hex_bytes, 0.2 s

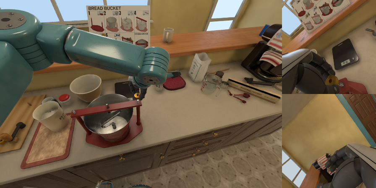R 484 58 354, 8 14 99, 100 0 -8, 40, tips 15 19 124, 21 74 125, 4 74 125. L -10 341 327, 1 100 0, 52 -1 -85, 20, tips 15 -30 124, 23 -64 125, 6 -66 125. Base. Head 5 46. Camera 589, 0 72 70, 100 0 0

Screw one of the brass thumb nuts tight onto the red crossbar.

8008008008008008009488008008008008008008008008008027FB7FF800800800F07800800800800800800800800800800800800800800
